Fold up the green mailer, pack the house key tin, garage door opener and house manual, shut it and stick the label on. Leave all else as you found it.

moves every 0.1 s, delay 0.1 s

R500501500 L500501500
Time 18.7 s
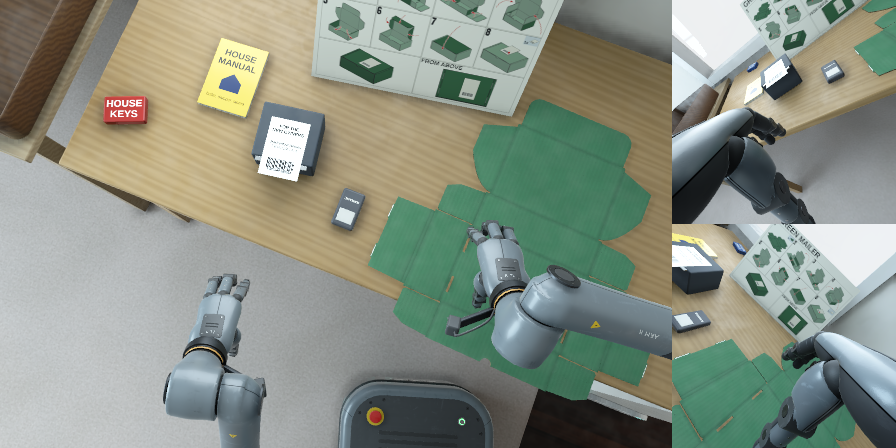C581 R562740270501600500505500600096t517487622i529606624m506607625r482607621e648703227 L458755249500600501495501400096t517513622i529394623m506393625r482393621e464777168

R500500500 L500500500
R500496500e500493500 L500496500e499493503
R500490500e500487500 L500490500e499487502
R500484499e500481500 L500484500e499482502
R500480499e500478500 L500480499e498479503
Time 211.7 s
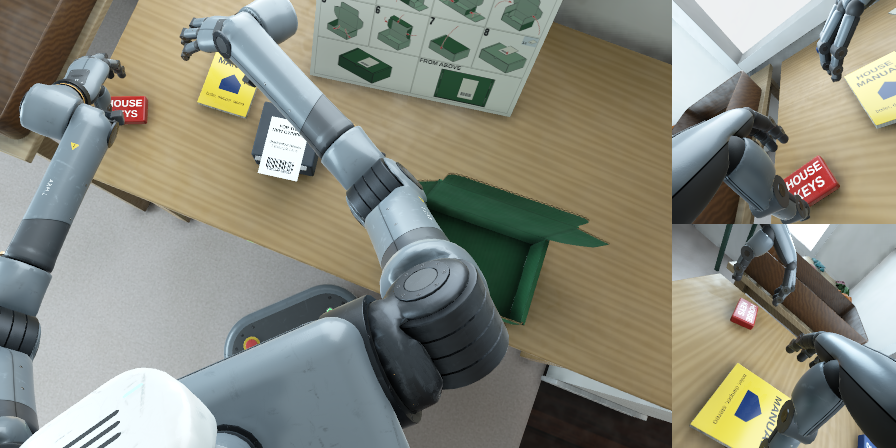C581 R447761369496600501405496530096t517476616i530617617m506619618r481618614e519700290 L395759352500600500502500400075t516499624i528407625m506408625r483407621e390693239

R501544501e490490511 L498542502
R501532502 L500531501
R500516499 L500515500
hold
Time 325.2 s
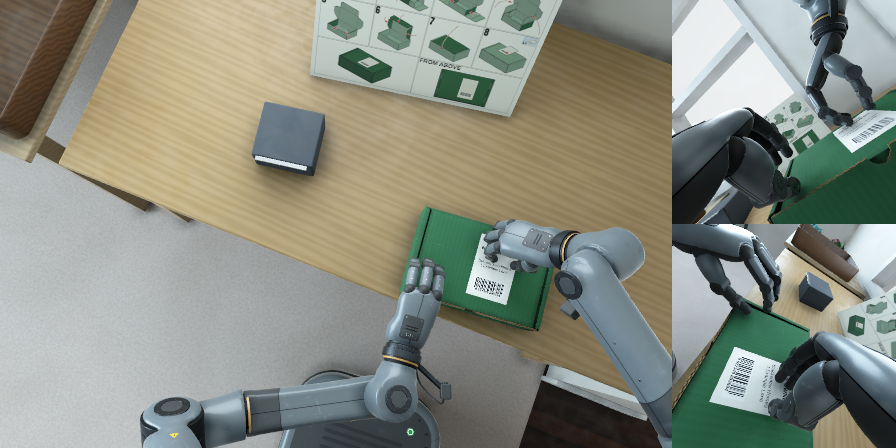C581 R579758275503599487415510551029t517525623i525569625m506573626r485569621e627695188 L543756267520571568482571432033t517479624i526430625m506430624r485429621e441729205

R516476491t500483500i502516500m500516498r499516500e515484490 L493480498t500526498i501486500m500485500r499487500
R529473481m500507498r499512500e521482479 L487475496t500513499i501490500r499490500
R536473476m500501499e523480472 L482472494t500498500
R538473476 L478470494t500491501
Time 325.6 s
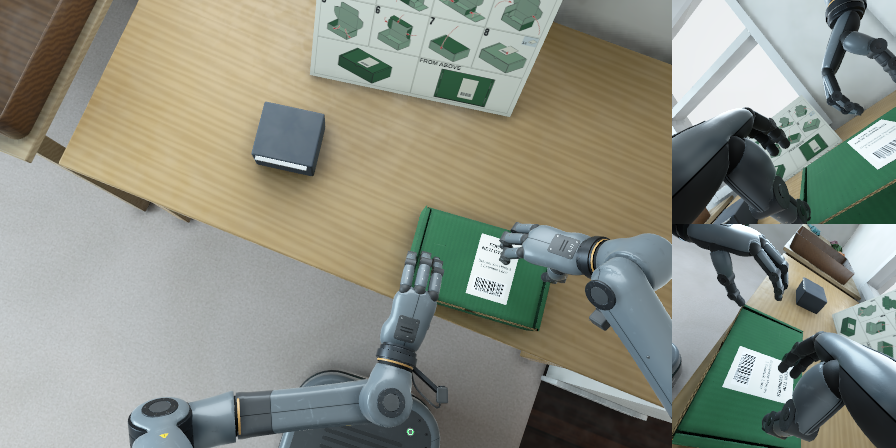C581 R587747270504599487415510551059t517510624i527584625m506587624r484584621e632690183 L539747266520571568482571432068t517501623i527416625m506415624r484416621e437728204

R538474477 L476470494
R535475479 L477473495
R522485486 L485483497
L495495498e496496502
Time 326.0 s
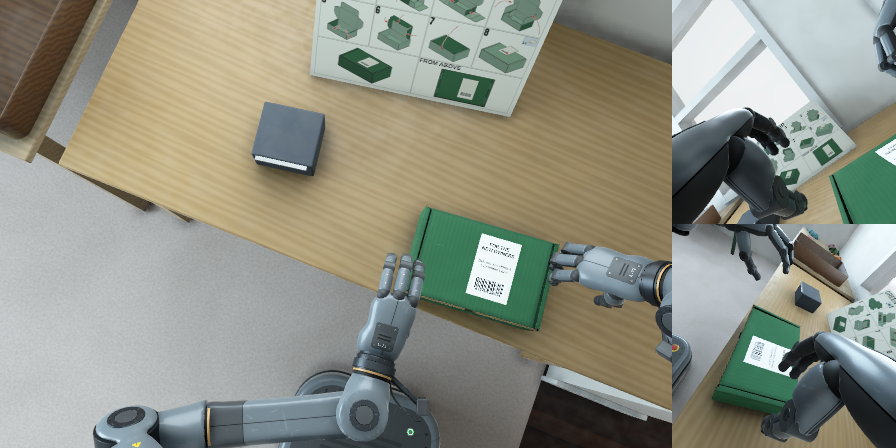C581 R603736260503599488415509551060t517509624i527584625m506586624r484585621e641681170 L529734263520571568481571432061t517492623i527415625m506415624r484415621e426722201

hold
R500502502
hold
hold
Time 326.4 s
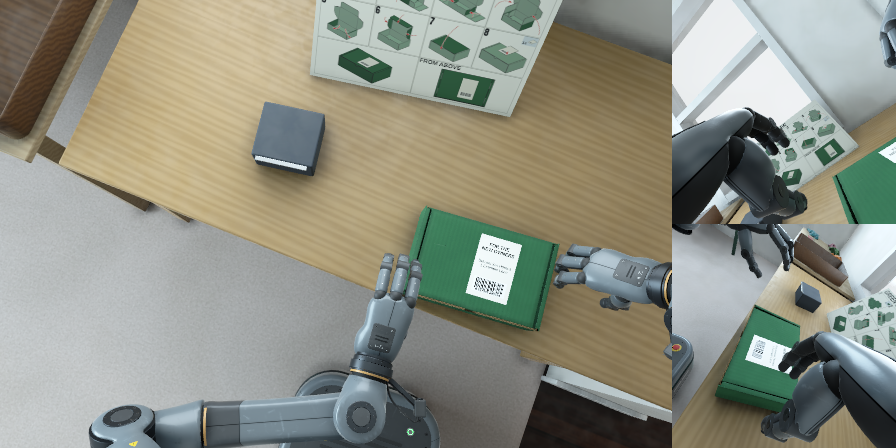C581 R603736260503599487415510551060t517509624i527584625m506586624r484585621e641681170 L529733263520571568482571432061t517492623i527415625m506415624r484415621e426722202

R500500499
R500500500 L500501499
L499501499
hold
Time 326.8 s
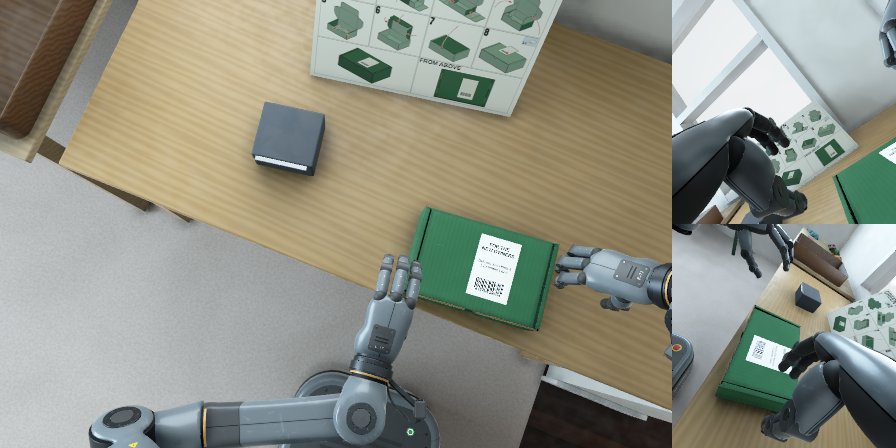C581 R603735260503599487415510551060t517509624i527584625m506586624r484585621e641681170 L529733263520571568482571432061t517492623i527415625m506415624r484415621e426722202

hold
hold
hold
hold
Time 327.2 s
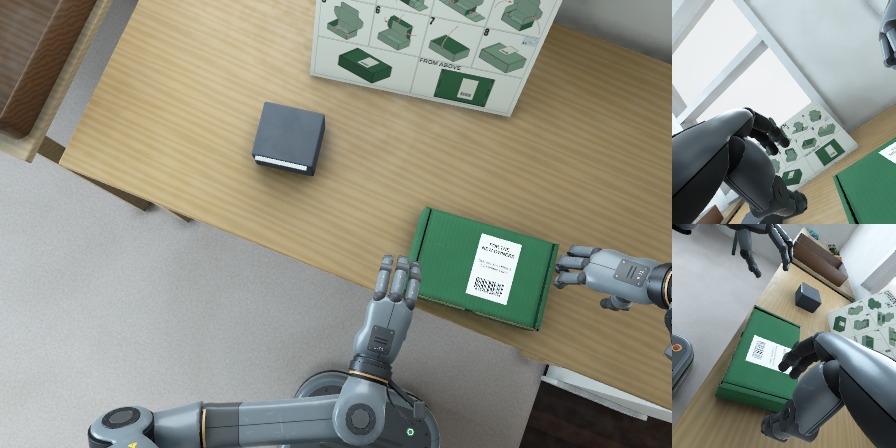C581 R603735260503599487415510551060t517509624i527584625m506586624r484585621e641681170 L529733262520571568482571432061t517492623i527415625m506415624r484415621e425722202

hold
hold
hold
hold
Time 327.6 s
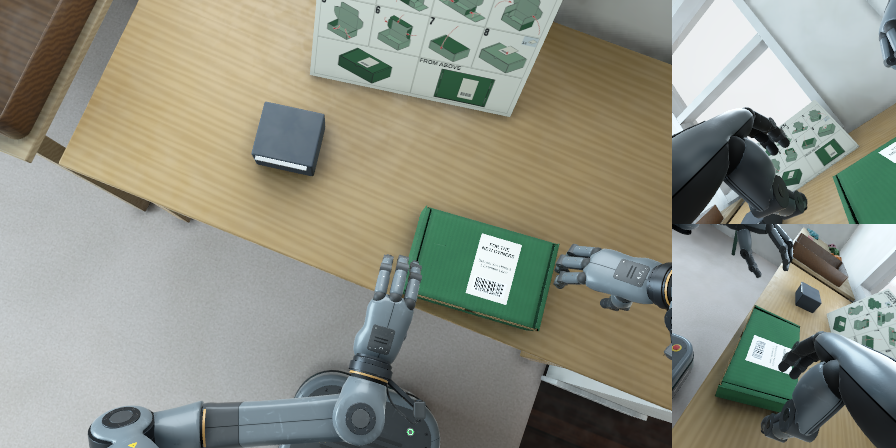C581 R603735260503599487415510551060t517509624i527584625m506586624r484585621e641681170 L529733262520571568482571432061t517492623i527415625m506415624r484415621e425722202

done
